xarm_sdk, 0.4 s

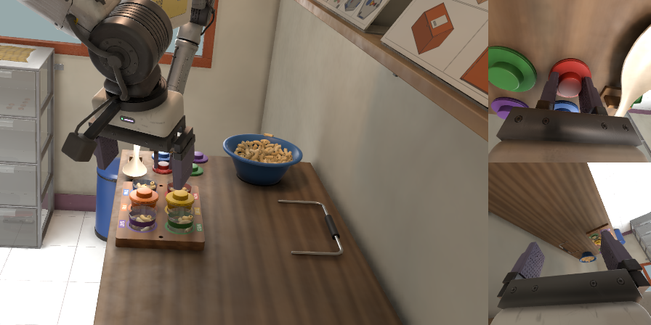R 255 -506 472, 2 31 -95, -100 7 0, 94. L -63 472 21, 0 0 -100, -93 -36 0, 36. Base. Camera 503 -1142 775, -17 91 -39, 96 24 13
right.set_servo_cartesian([255.0, -506.5, 472.1, 179.8, 18.1, -94.1])
right.set_gripper_position(850)
left.set_servo_cartesian([-63.3, 471.6, 21.2, 179.8, -0.2, -69.1])
left.set_gripper_position(326)
base.move(0.0, 0.0, 0.0)

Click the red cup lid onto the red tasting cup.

right.set_servo_cartesian([255.0, -506.6, 472.3, 179.8, 18.1, -94.1])
left.set_servo_cartesian([-63.3, 471.6, 31.2, 179.8, -0.1, -69.1])
left.set_gripper_position(311)
